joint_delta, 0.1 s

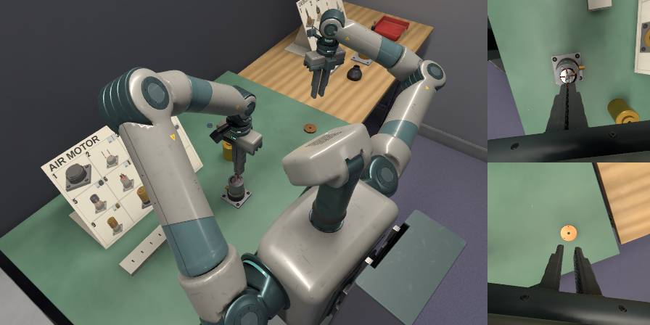R joints 126 80 -101 110 -75 111 -126, 443 -519 1036, 0 1 -100, -37 -93 0, 19. L joints 139 -3 -117 111 -45 54 6, 409 -97 982, 0 0 -100, 99 17 0, 2. Torso joints 595. Camera -106 389 1802, 48 -47 -74, -69 -72 1

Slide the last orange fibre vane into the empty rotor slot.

L498498498502497495502499
